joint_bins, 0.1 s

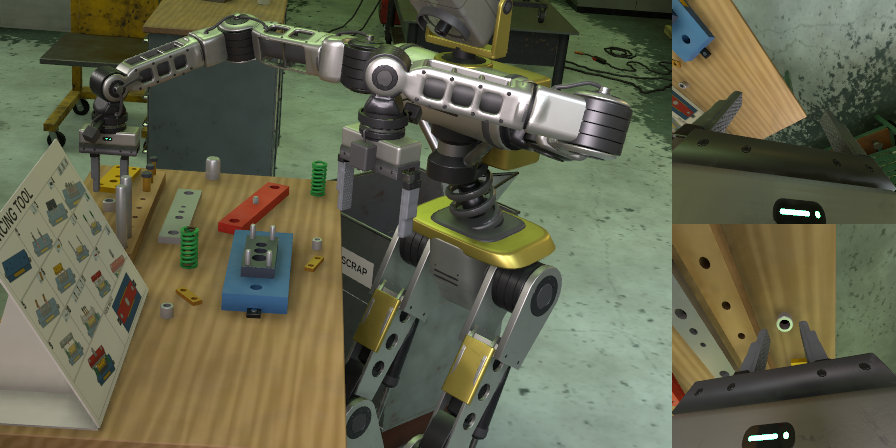R joints 93 80 -109 74 -85 75 -53, 397 -565 51, 0 0 -100, 73 -69 0, 42. L joints 114 43 -97 96 -71 98 -127, 446 195 264, 0 0 -100, 0 100 0, 110. Torso joints 381. Base. Camera 1494 1147 833, -66 -65 -38, -72 69 7

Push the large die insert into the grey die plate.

130 127 125 126 129 127 127 97 128 128 128 128 128 128 128 255 127 128 128 128
